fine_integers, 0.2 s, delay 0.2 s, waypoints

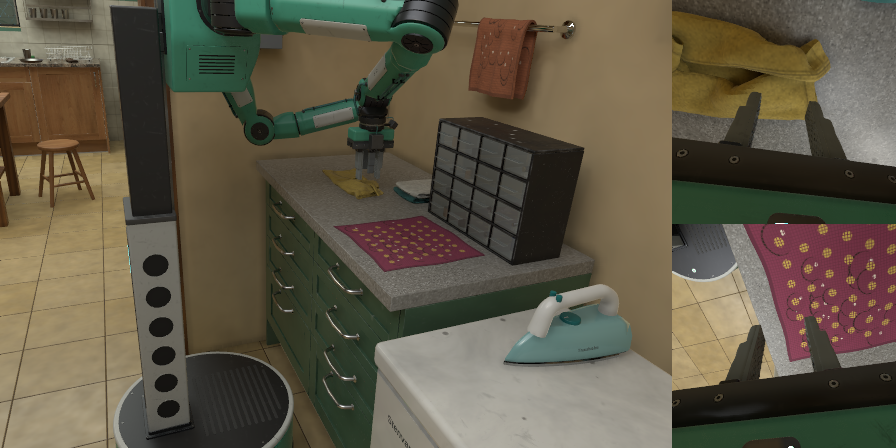R 414 -235 1099, 0 0 -100, 100 -7 0, 40. L 595 122 1004, 0 0 -100, -7 -100 0, 44. Base. Camera -186 -1394 1485, 38 85 -38, 92 -39 5
41420,-23467,109943,-22907,-21463,67,4021,59520,12249,100410,-31388,1157,13,4449,0,0,0

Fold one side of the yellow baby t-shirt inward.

41457,-23459,109931,-22939,-21496,33,4021,60902,11667,95410,-31317,1308,-15,4449,-4,41,-4
